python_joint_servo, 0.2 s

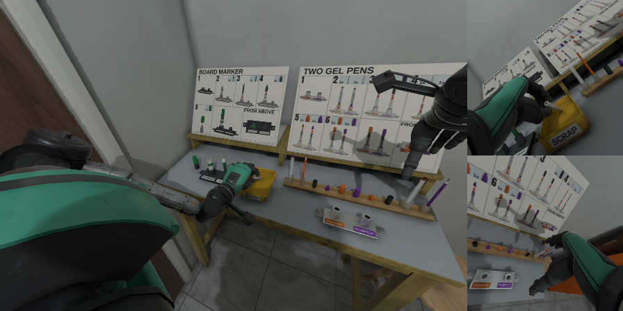R joints 105 16 -86 82 -118 82 -112, 595 33 227, 0 0 -100, 100 0 0, 96, tips 15 -12 123, 21 106 124, 4 106 125, -13 107 122, -28 104 102. L joints 78 92 -117 128 -48 -62 128, 467 375 66, 72 16 -67, -66 -14 -74, 4, tips 14 -36 124, 24 -58 126, 6 -52 125, -10 -43 56, -22 -42 51. Torso joints 226. Base. Camera 128 65 493, 53 62 -58, 71 -70 -10
right.servo_j([1.835, 0.273, -1.493, 1.438, -2.066, 1.439, -1.963])
right.gripper.move(0.096)
right.move_thumb(0.015, -0.012, 0.123)
right.move_index(0.021, 0.106, 0.124)
right.move_middle(0.004, 0.106, 0.125)
right.move_ring(-0.013, 0.107, 0.122)
right.move_little(-0.028, 0.104, 0.102)
left.servo_j([1.354, 1.613, -2.036, 2.240, -0.843, -1.082, 2.234])
left.gripper.move(0.004)
left.move_thumb(0.014, -0.036, 0.124)
left.move_index(0.024, -0.058, 0.126)
left.move_middle(0.006, -0.052, 0.125)
left.move_ring(-0.010, -0.043, 0.056)
left.move_little(-0.022, -0.042, 0.051)
torso.move(0.226)
base.move(0.000, 0.000, 0.000)

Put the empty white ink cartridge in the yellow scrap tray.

left.gripper.move(0.008)
left.move_thumb(0.014, -0.033, 0.124)
left.move_index(0.023, -0.060, 0.126)
left.move_middle(0.006, -0.056, 0.125)
